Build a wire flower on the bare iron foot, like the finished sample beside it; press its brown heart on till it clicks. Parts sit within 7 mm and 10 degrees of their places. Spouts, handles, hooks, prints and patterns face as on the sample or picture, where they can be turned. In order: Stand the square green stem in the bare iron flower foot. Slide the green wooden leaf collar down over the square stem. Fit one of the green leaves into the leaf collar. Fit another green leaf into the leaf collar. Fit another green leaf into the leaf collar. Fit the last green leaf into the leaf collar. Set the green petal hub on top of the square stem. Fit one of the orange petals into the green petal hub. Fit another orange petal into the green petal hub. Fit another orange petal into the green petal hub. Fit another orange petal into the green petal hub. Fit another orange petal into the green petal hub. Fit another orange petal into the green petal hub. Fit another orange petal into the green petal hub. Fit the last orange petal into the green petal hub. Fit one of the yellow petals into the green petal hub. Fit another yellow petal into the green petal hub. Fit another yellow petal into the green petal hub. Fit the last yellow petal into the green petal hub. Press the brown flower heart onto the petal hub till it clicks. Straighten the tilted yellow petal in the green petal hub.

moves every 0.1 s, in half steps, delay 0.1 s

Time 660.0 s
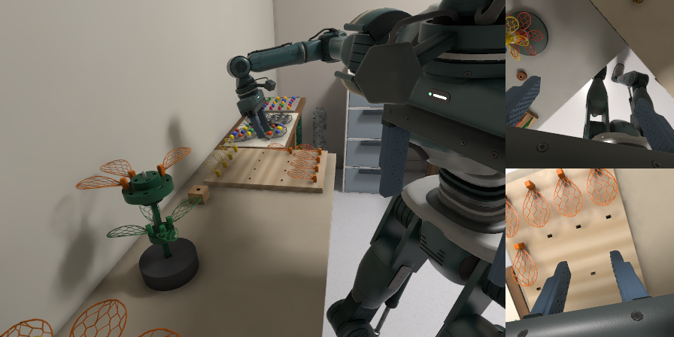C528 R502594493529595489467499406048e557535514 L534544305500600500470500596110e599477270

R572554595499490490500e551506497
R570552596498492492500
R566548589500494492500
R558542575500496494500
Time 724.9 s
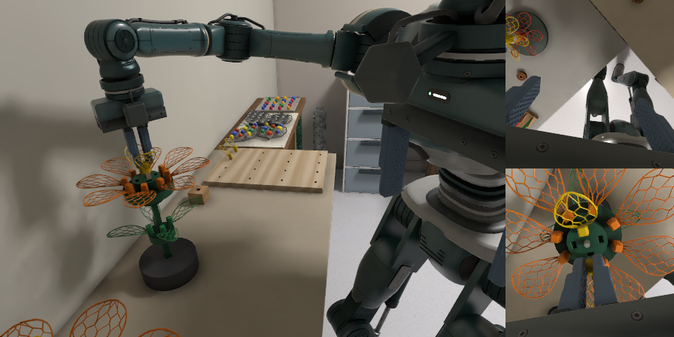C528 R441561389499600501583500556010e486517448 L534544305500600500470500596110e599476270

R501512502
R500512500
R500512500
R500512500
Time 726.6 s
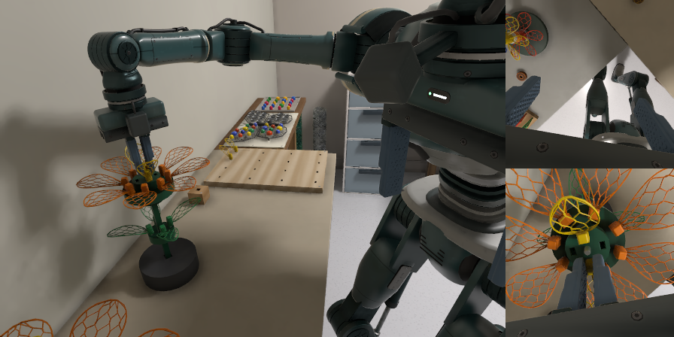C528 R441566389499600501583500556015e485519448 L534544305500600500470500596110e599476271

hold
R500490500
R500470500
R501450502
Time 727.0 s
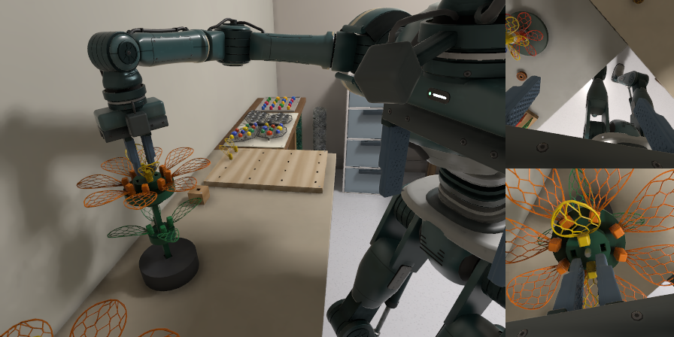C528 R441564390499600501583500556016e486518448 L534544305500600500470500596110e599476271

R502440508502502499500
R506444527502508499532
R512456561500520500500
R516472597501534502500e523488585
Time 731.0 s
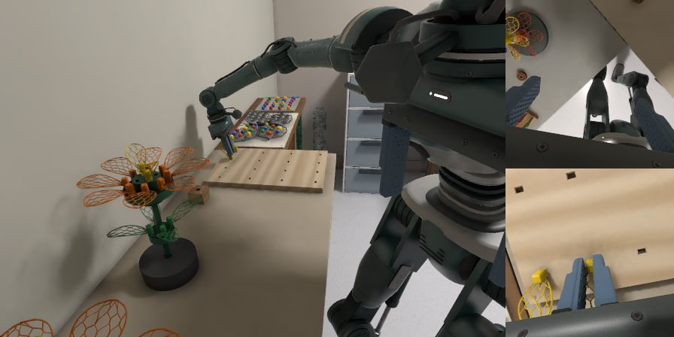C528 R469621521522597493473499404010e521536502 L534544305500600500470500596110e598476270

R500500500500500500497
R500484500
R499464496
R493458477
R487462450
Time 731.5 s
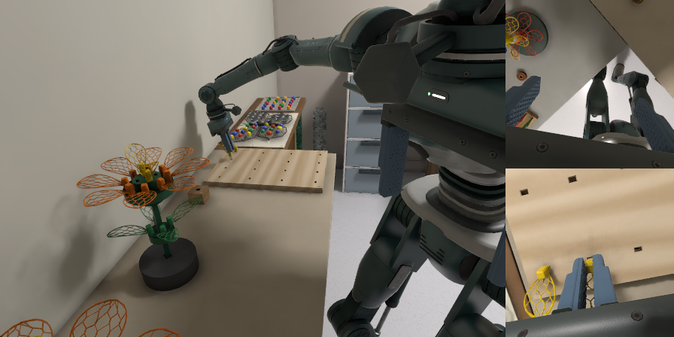C528 R469616521522597493473499404010e522535503 L534544305500600500470500596110e598476270

R479460421
R472454400
R471444388
R471438388501500502500
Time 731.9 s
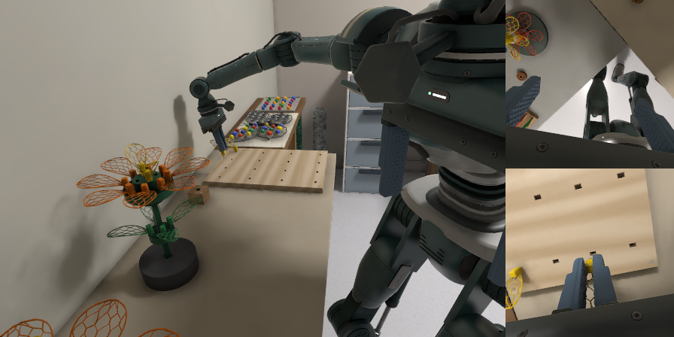C528 R463605500522597493473499404010e523532504 L534544305500600500470500596110e598476270

R470434390501498502500e475484485 Le500502500
R468430393501494502500e465482481
R468426399500486500500e460482470
R470424400500480500500e454478466
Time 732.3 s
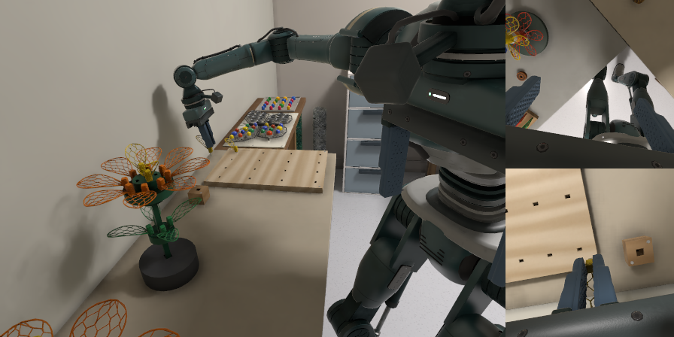C528 R457591477521598495478500402010e517529500 L534544305500600500470500596110e599476270

R470422400499474502500
R471420402499472502500
R469420403501470502500
R469420403501468502500
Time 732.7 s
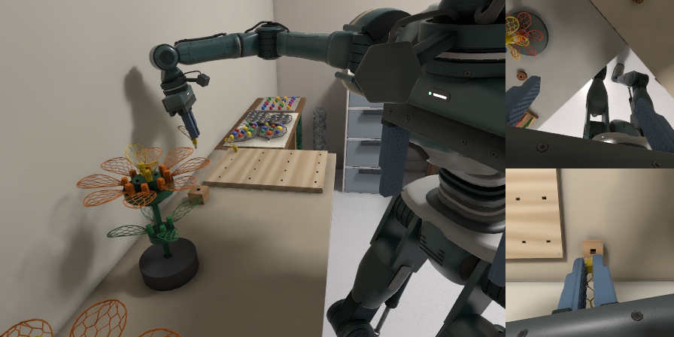C528 R451573456520598500499500400010e506523490 L534544305500600500470500596110e599476270

R471422402498466501500
R471420402498464501500
R472424400501466502500
R473428395501466502500e460448406
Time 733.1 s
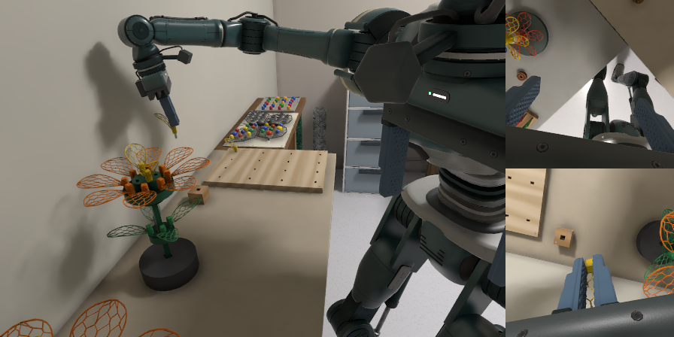C528 R445558438519598503521499402010e497518479 L534544305500600500470500596110e599476270

R472436391501466502500e467444397
R473444387499468502500e471456388
R477466382498472501500e476476382
R481484378500476500500
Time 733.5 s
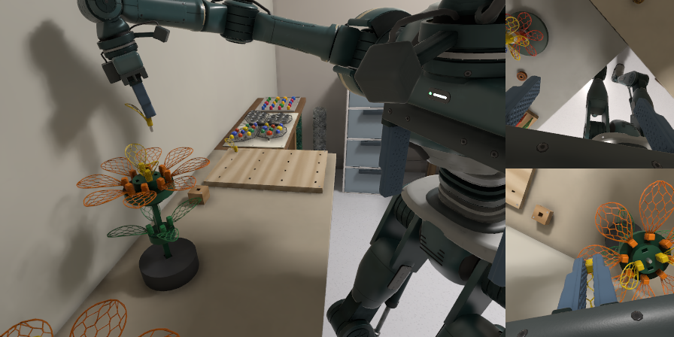C528 R439545414516598507544499410010e490508457 L534544305500600500470500596110e599476271

R485508387501480502500
R490528403501486502500
R495550441
R498560471498498501500
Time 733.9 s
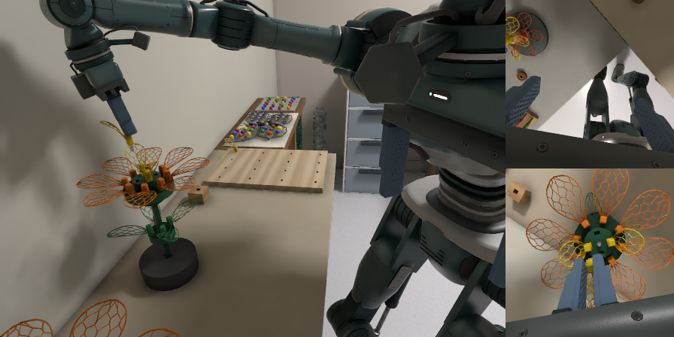C528 R437550391515598510555500417010e487510430 L534544305500600500470500596110e599476271

R498556492
R500544500
R500526500
hold
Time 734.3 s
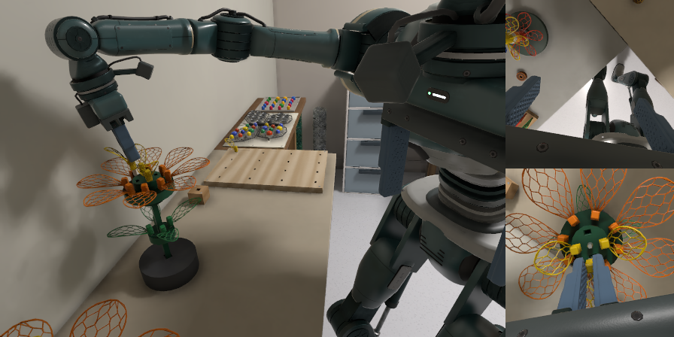C528 R436559390515598509555500417010e485515432 L534544305500600500470500596110e599476270

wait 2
R500502500
R502506499499500498500
R502510499499500496500
R502510499
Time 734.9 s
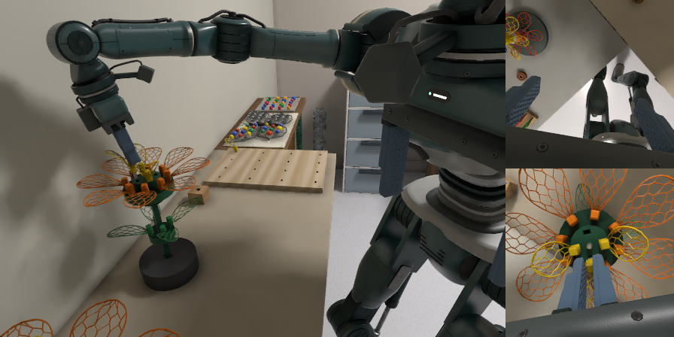C528 R436560390515598509555499417010e485515432 L534544305500600500470500596110e599476270

R502510499e501496502
R500510500
R500510500
R500512500
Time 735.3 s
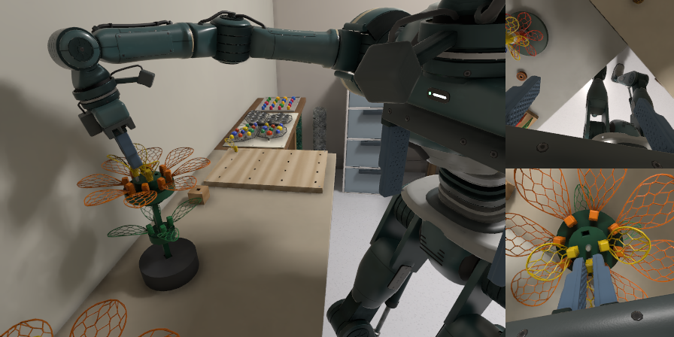C528 R437562390516598509555498417010e485515432 L534544305500600500470500596110e599476270

R500510500
hold
hold
hold
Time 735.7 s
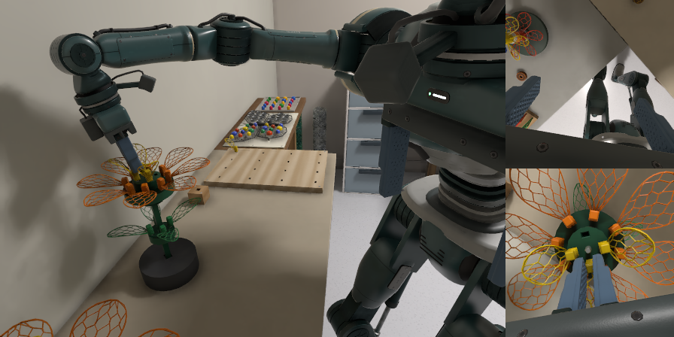C528 R437564390516598509555498417010e485516432 L534544305500600500470500596110e599476270

R500500500500500500506
hold
hold
hold
R500488500
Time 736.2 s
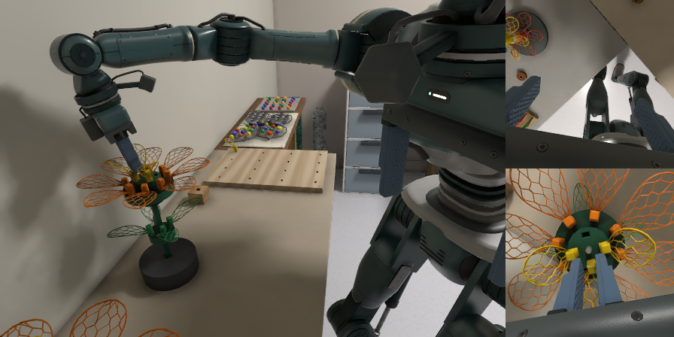C528 R437564390516598509555498417016e485516432 L534544305500600500470500596110e599476270

R500466500
R501446502
R502438508
R507446531501504502532
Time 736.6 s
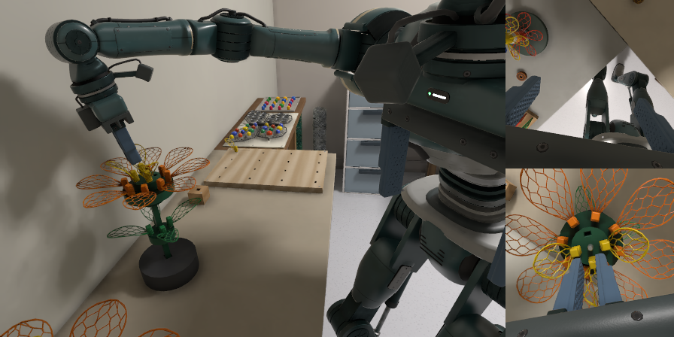C528 R437556390516598509555498417016e486512431 L534544305500600500470500596110e599476270

R515464566499508502500
R522484602499512502500e510488620
R526502622499516502500e521498634
R525518626499518502500e530510631
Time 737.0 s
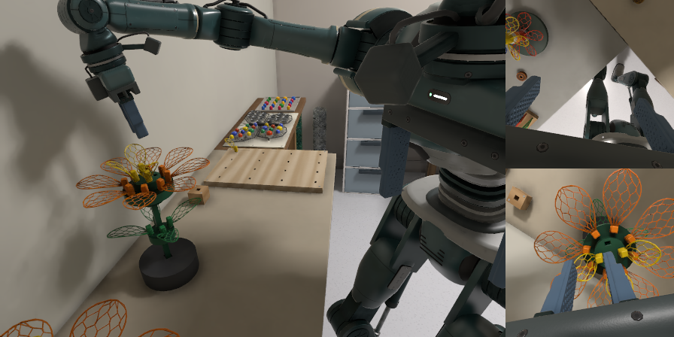C528 R440549406515599507550499413042e489509454 L534544305500600500470500596110e599476270

R523530627499520502500e538520622
R522540625500522500500e545526610
R522548623500522500500e545530595
R522554623502524499500e551534589
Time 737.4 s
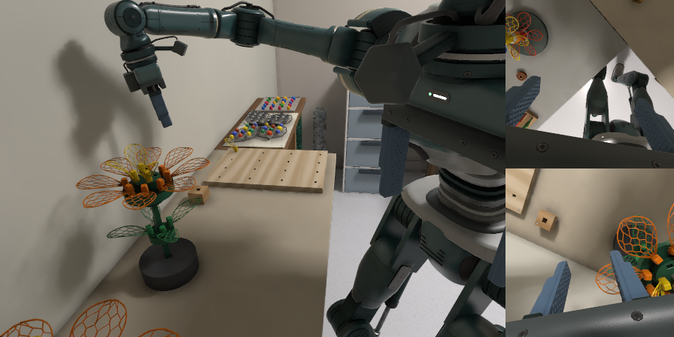C528 R445555430514599504538499408048e495513473 L534544305500600500470500596110e599476270

R521556621502526499500e555534580
R521556619500526500500e556530571
R523560618501526498500e558528562
R524560616501524498500
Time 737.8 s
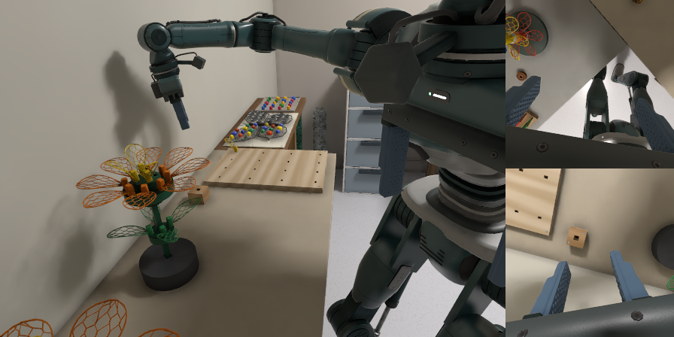C528 R450567455515599502520499402048e506520490 L534544305500600500470500596110e599476270

R526562615501524498500
R526562617502526499500
R528562617502524499500
R530562616501524498500
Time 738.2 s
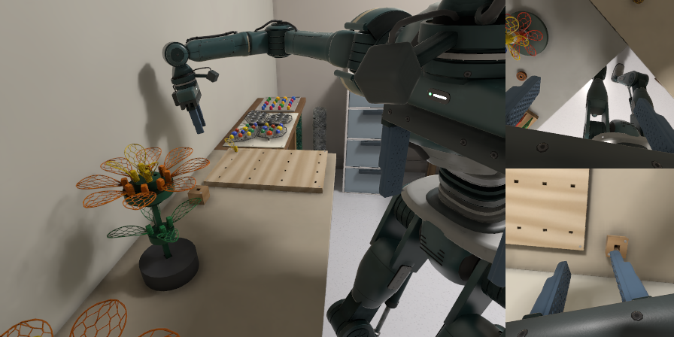C528 R456582483516599499499499400048e520527502 L534544305500600500470500596110e599476270

R532560616501522498500
R532560616501520498500
R534558615499518498500
R538556614499516496500
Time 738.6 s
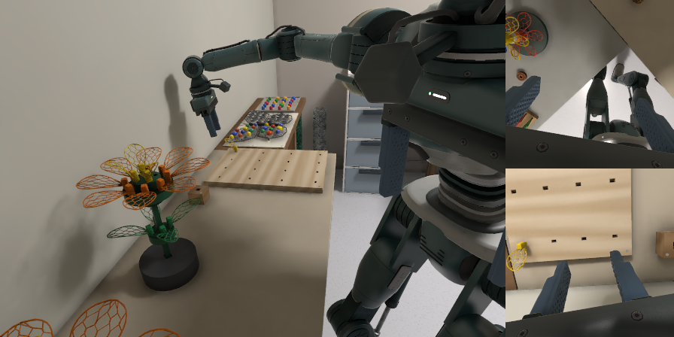C528 R462594505518598497485500401048e526529505 L534544305500600500470500596110e599476270

R540552615500514494500
R537546604500510494500
R534538588
R527534563501500498500
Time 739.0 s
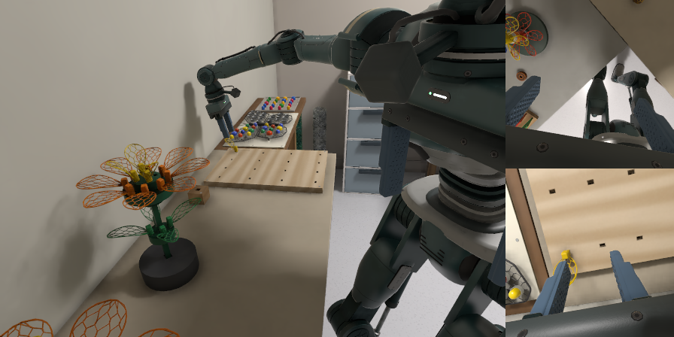C528 R470605529521598494475499403048e525532505 L534544305500600500470500596110e599476270

R513534531499500498500
R502530508e476506488
Re490500495
R498502499
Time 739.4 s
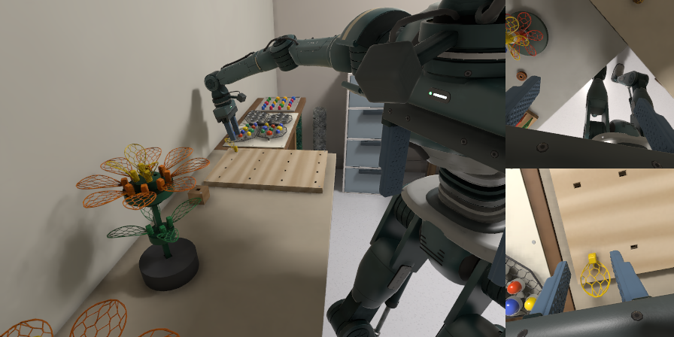C528 R474612537522597493474499403048e521535502 L534544305500600500470500596110e599476270

hold
hold
R500516500500500500472
R500530500499502498500
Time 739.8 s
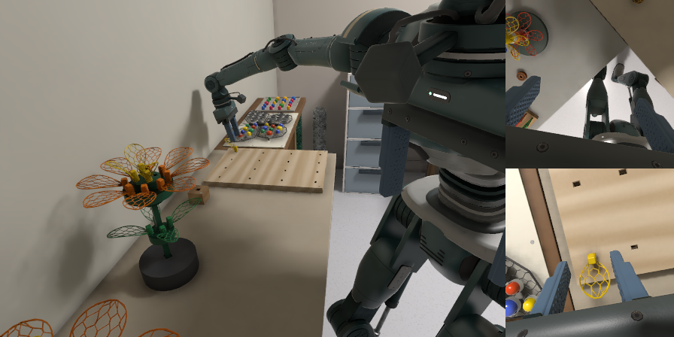C528 R473612537522597494474500403048e521534502 L534544305500600500470500596110e599476270

R500534500
R499532498
R502526499498500501500
R500520500498500501489
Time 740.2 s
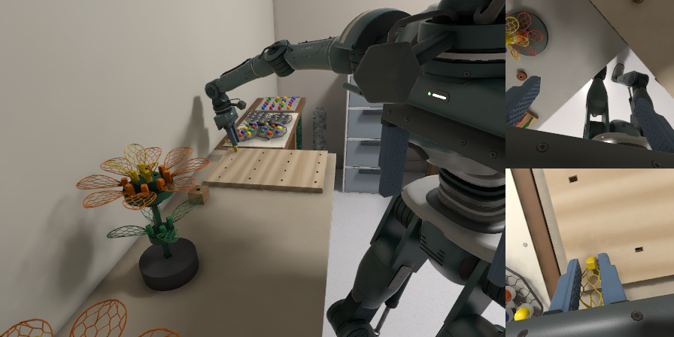C528 R473619537523597493473500404020e517538500 L534544305500600500470500596110e599476270

R500512500
hold
hold
R500500500500500500497
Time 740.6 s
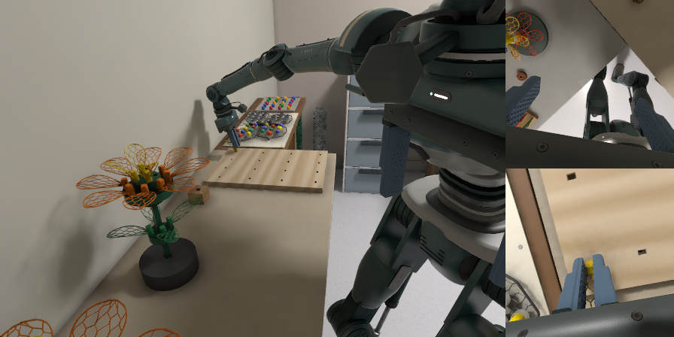C528 R473621537522597493473499404010e516540498 L534544305500600500470500596110e599476270

R498482501
R498452499500496500500
R495416489501480502500
R492394473501458502500
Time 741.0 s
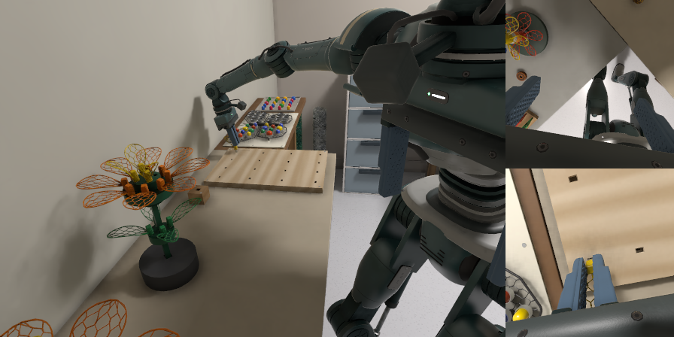C528 R473617537523597493474499403010e518537500 L534544305500600500470500596110e599476270

R486392446500438500500
R481402420500426500500
R475420401500418500500
R473434389500412500500
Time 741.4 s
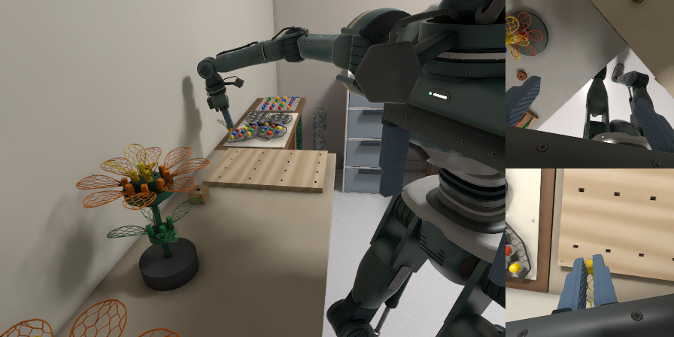C528 R470593524522597504522499403010e531530508 L534544305500600500470500596110e599476271

R473450387500410500500
R471458390498410501500
R473462393498410499500
R474464397498412499500
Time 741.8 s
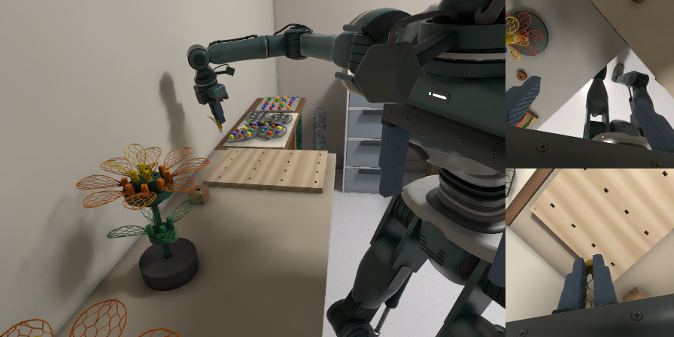C528 R464582500514598517578500437010e529529507 L534544305500600500470500596110e599476271

R473466395498410499500e470482484 Le498500501
R474466397498410499500
R474464399498410501500
R476464399498410499500
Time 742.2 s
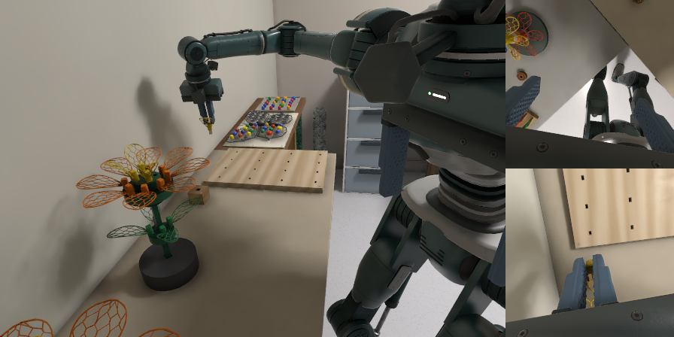C528 R459575478501598521600499499010e522525503 L534544305500600500470500596110e599476270

R476462399498410499500
R476460397498410499500
R478458396498410499500e459476466
R478454396499410498500e460470464
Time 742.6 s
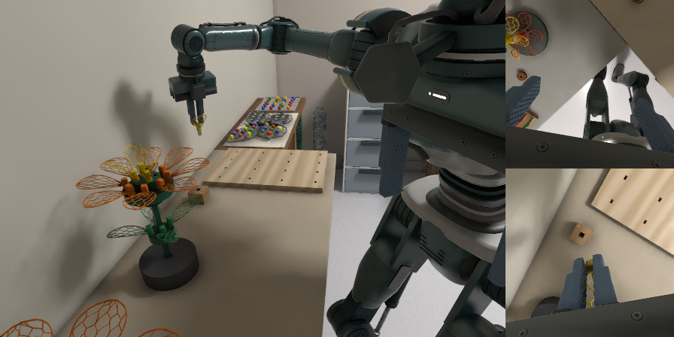C528 R454567460490598517584500554010e516522499 L534544305500600500470500596110e599476270

R479450396499412498500e458468458
R480448391499410498500
R480446385499410498500
R479446379499410498500
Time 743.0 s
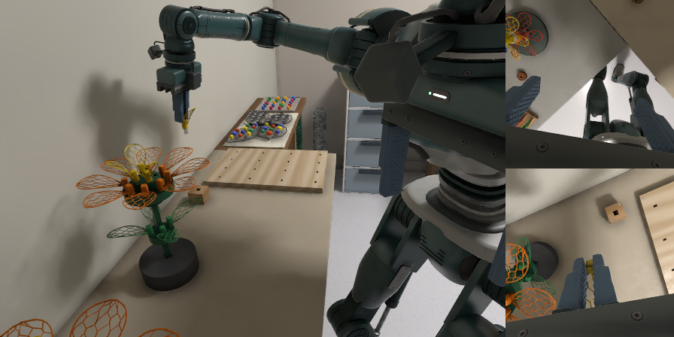C528 R449555434482598505525499597010e504515486 L534544305500600500470500596110e599476270

R477452373499414498500
R478464371499420498500e453472412
R480488377499432498500e457484411
R482508389498444501500e464496419
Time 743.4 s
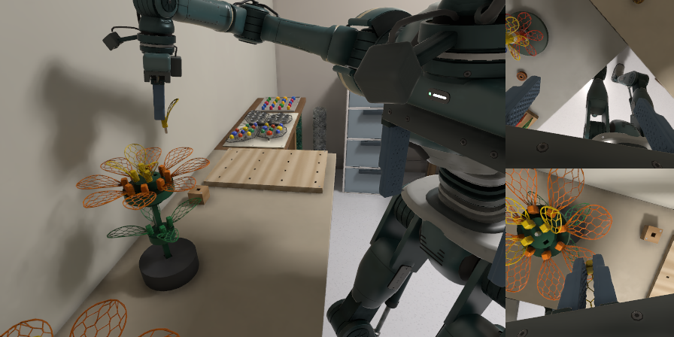C528 R445547411483599495471500596010e495510472 L534544305500600500470500596110e599476270

R487536427498464501500e478512452
R493552462498482501500
R497556490
R499546498
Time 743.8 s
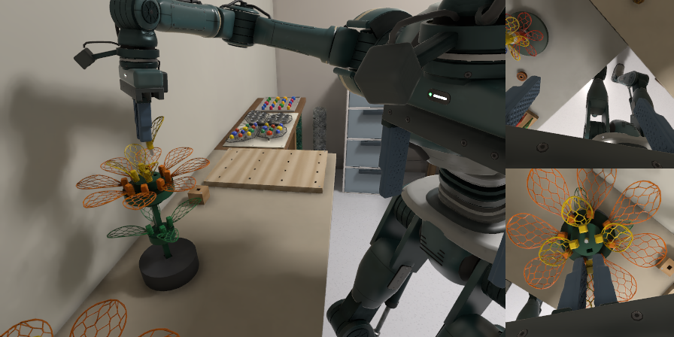C528 R442554393486598490444500583010e490513461 L534544305500600500470500596110e599476270

R501526502
R501510502
hold
R500500500
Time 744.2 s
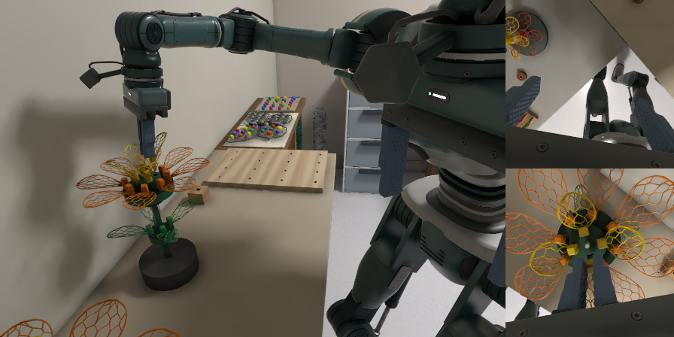C528 R442559394486598490445500583010e490515461 L534544305500600500470500596110e599476270

hold
R497500497501500502500
R494502493499500504500
R494506495
R498508499
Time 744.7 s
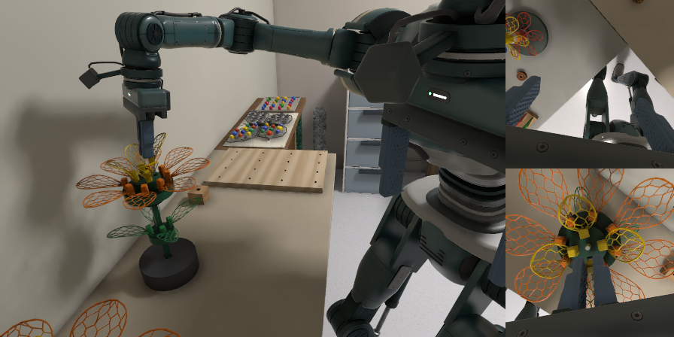C528 R441559393484598490445500583010e489515461 L534544305500600500470500596110e599476270

R500508500
R500510500
R500510500
R500510500
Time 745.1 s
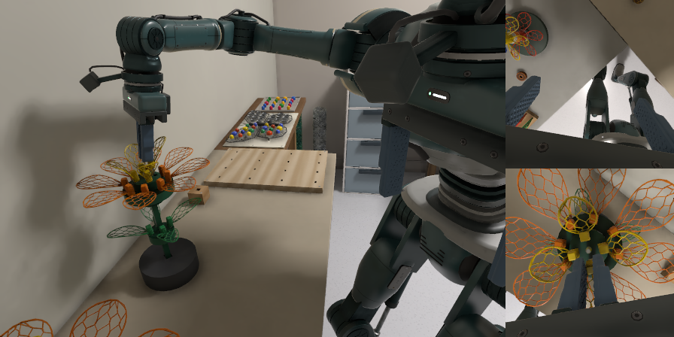C528 R441561393484598490445500583010e489516461 L534544305500600500470500596110e599476270

hold
R500500500
hold
hold
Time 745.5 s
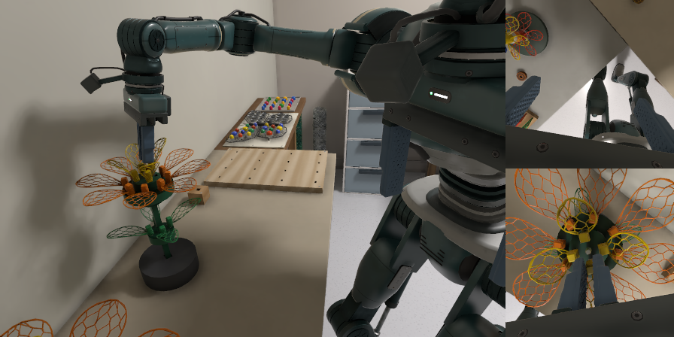C528 R441561393483598490445500583010e489516461 L534544305500600500470500596110e599476270

hold
hold
hold
R500500500500500500506
hold
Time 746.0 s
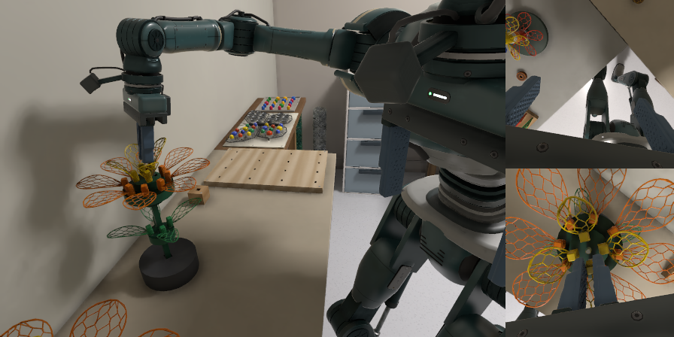C528 R441561393484598490445500583010e489516461 L534544305500600500470500596110e599476270

hold
hold
R501498502
R501480502
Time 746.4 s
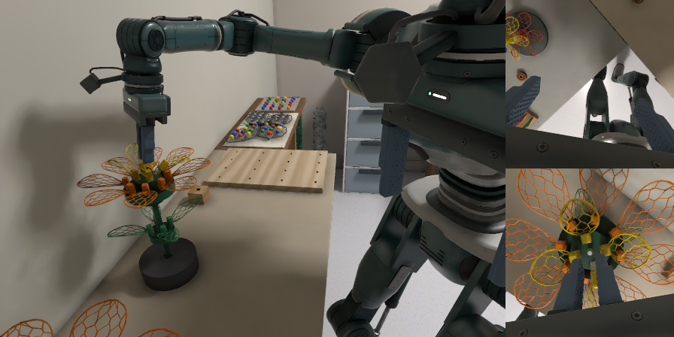C528 R441561393484598490445500583016e489516461 L534544305500600500470500596110e599476270

R500458500
R503444495
R507444488500500500540
R524460462500502500540
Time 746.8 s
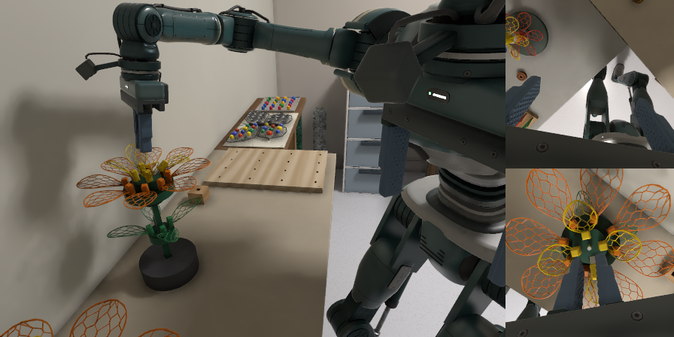C528 R442552392484598489445500583016e489512459 L534544305500600500470500596110e599476270

R545478433502502499540e494478458
R563498408503506497539e491480440
R571510395503512495500e490486426
R573530393502516493500e490496417
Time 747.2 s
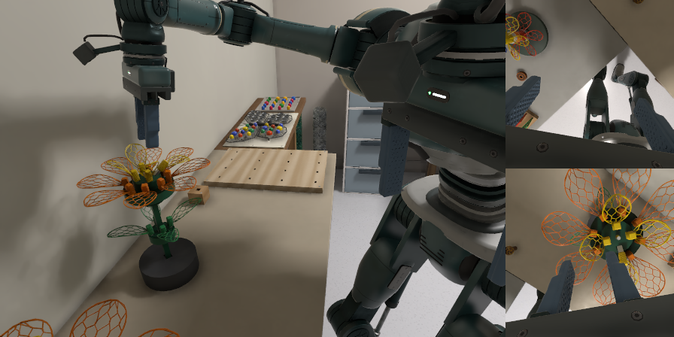C528 R452549377485598491448499585047e488508447 L534544305500600500470500596110e599476270

R568548399502518493500e491508413
R563566402504520493500e494520410
R558578408503522491500e498528409
R553586411502522491500
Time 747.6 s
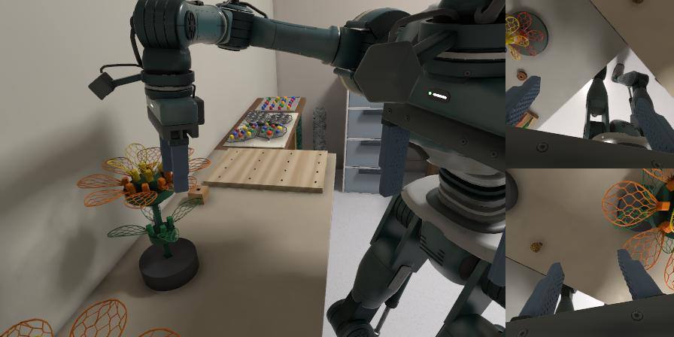C528 R466560355489599496460499592064e487512428 L534544305500600500470500596110e599476271

R550592414502522491500
R546596417502520491500
R545600420502518491500
R544602422500516492500e527554415
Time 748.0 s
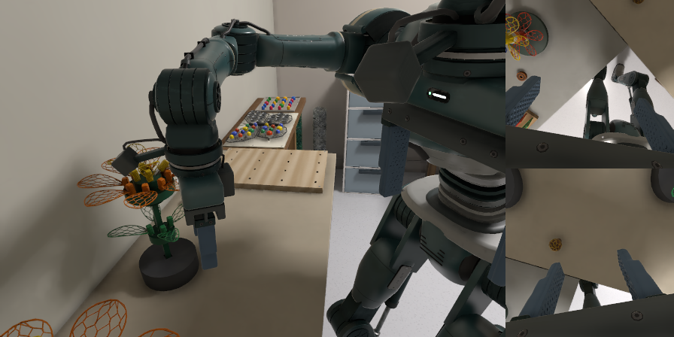C528 R475577339495600499474499596064e488520413 L534544305500600500470500596110e599476271

R540602425500512494500
R533600436499506496500
R524594453
R511576474
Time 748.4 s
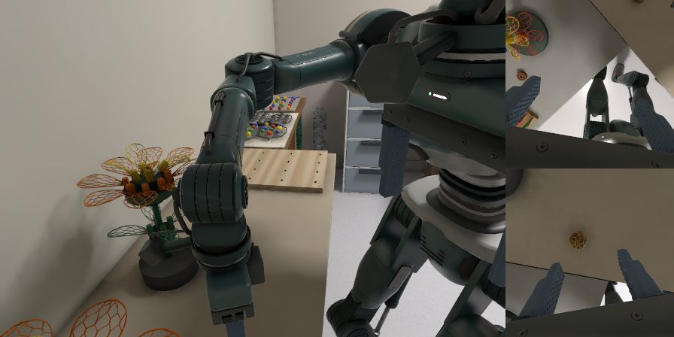C528 R484601323500600500482500598064e497536394 L534544305500600500470500596110e599477271

R505554490500500500500
R499528498
hold
hold
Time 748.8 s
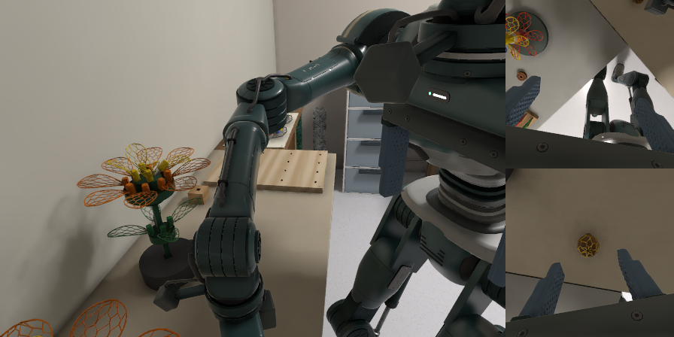C528 R485611320500600501483499598064e499540391 L534544305500600500470500596110e599477271

hold
hold
R498514501500500500478
R496528499
R494534500
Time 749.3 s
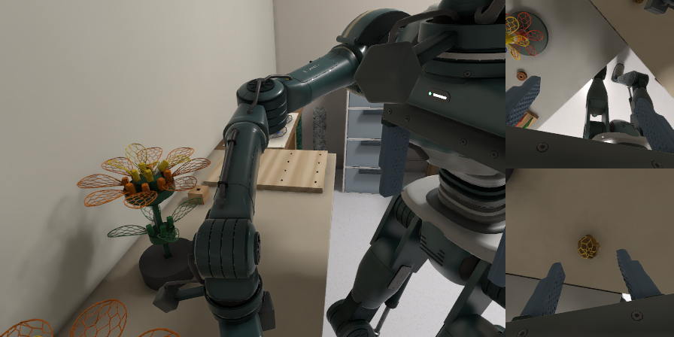C528 R484612320500600500483500598057e499541391 L534544305500600500470500596110e599477270

R494530500
R498528499
R499524498
R500520500
